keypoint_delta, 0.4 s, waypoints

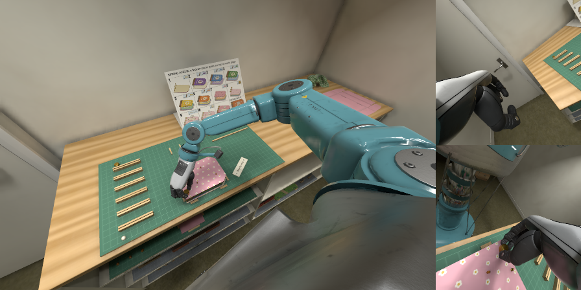R -112 512 254, 0 100 0, -55 0 -84, 11, tips 14 33 124, 24 59 126, 5 58 126. L -516 163 -88, 0 100 0, 60 0 -80, 13, tips 17 -27 107, 17 -67 108, 6 -44 74. Base. Head -37 47. Camera 570, 0 73 68, 100 0 0

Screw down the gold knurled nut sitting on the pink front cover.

R501500499500500483497500519t503516495i498491497m500493497 L500500500498500504503500496t500500500i501500500m500500500 B500500500
